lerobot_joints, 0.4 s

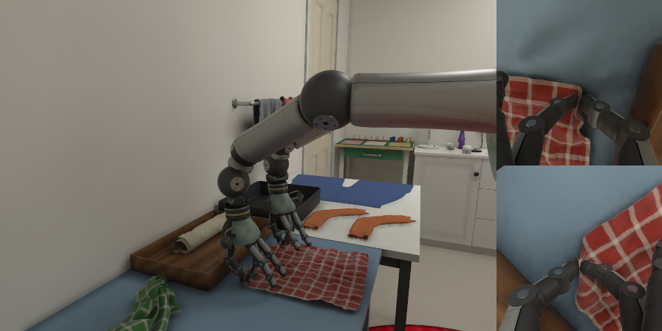R joints 94 1 -129 53 -61 33 -8, 632 -70 25, -11 5 -99, -90 41 12, 0, tips 0 -9 145, 23 87 141, 0 8 146, -23 87 141. L joints 95 11 -129 56 -64 30 -40, 635 173 25, -13 0 -99, 99 4 -13, 0, tips 0 9 145, 23 -81 144, 0 -6 148, -23 -90 139. Torso joints 696. Camera 283 869 448, 43 -88 -19, -90 -44 0
{"right_j1.pos": 94.4, "right_j2.pos": 0.9, "right_j3.pos": -129.3, "right_j4.pos": 52.6, "right_j5.pos": -60.7, "right_j6.pos": 33.2, "right_j7.pos": -8.5, "right_grip.pos": 0, "right_thumb_x.pos": 0.0, "right_thumb_y.pos": -8.9, "right_thumb_z.pos": 144.9, "right_index_x.pos": 23.0, "right_index_y.pos": 87.1, "right_index_z.pos": 141.2, "right_middle_x.pos": 0.0, "right_middle_y.pos": 8.2, "right_middle_z.pos": 146.3, "right_ring_x.pos": -23.0, "right_ring_y.pos": 86.7, "right_ring_z.pos": 141.5, "left_j1.pos": 95.1, "left_j2.pos": 10.7, "left_j3.pos": -129.2, "left_j4.pos": 55.8, "left_j5.pos": -64.4, "left_j6.pos": 30.2, "left_j7.pos": -39.9, "left_grip.pos": 0, "left_thumb_x.pos": 0.0, "left_thumb_y.pos": 9.0, "left_thumb_z.pos": 145.4, "left_index_x.pos": 23.0, "left_index_y.pos": -80.8, "left_index_z.pos": 144.0, "left_middle_x.pos": 0.0, "left_middle_y.pos": -5.9, "left_middle_z.pos": 148.1, "left_ring_x.pos": -23.0, "left_ring_y.pos": -89.8, "left_ring_z.pos": 139.3, "t1.pos": 696.4}

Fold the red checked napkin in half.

{"right_j1.pos": 93.3, "right_j2.pos": 0.2, "right_j3.pos": -128.3, "right_j4.pos": 48.9, "right_j5.pos": -62.9, "right_j6.pos": 33.5, "right_j7.pos": -11.7, "right_grip.pos": 17, "right_thumb_x.pos": 0.0, "right_thumb_y.pos": -20.1, "right_thumb_z.pos": 144.2, "right_index_x.pos": 23.0, "right_index_y.pos": 98.0, "right_index_z.pos": 133.3, "right_middle_x.pos": 0.0, "right_middle_y.pos": 18.5, "right_middle_z.pos": 146.4, "right_ring_x.pos": -23.0, "right_ring_y.pos": 102.1, "right_ring_z.pos": 129.2, "left_j1.pos": 94.9, "left_j2.pos": 9.4, "left_j3.pos": -130.1, "left_j4.pos": 53.2, "left_j5.pos": -64.6, "left_j6.pos": 31.8, "left_j7.pos": -40.9, "left_grip.pos": 15, "left_thumb_x.pos": 0.0, "left_thumb_y.pos": 19.0, "left_thumb_z.pos": 144.6, "left_index_x.pos": 23.0, "left_index_y.pos": -102.7, "left_index_z.pos": 129.1, "left_middle_x.pos": 0.0, "left_middle_y.pos": -18.0, "left_middle_z.pos": 146.0, "left_ring_x.pos": -23.0, "left_ring_y.pos": -102.9, "left_ring_z.pos": 129.0, "t1.pos": 694.7}
